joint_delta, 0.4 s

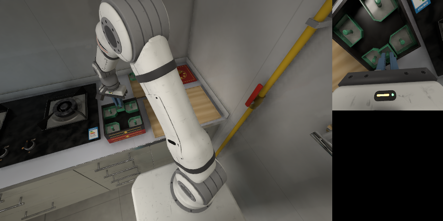R joints -23 29 108 0 43 53, 527 199 100, 0 0 -100, 50 86 0, 11. Torso joints 485. Base. Camera -6 126 687, 57 -19 -80, -32 -95 0

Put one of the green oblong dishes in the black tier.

R501517503500479499495 B500500500
